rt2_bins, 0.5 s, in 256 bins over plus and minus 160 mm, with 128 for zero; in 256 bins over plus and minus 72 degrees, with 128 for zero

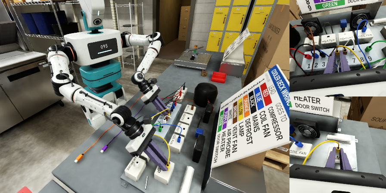R 800 -191 74, 68 20 -70, 28 -96 0, 15. L 617 57 75, 67 20 -72, 29 -96 0, 15. Base. Camera 971 -449 599, -60 58 -55, 71 71 -3

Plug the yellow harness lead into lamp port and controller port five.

0 118 125 139 127 128 129 196 118 125 139 129 129 128 196 128 128 128
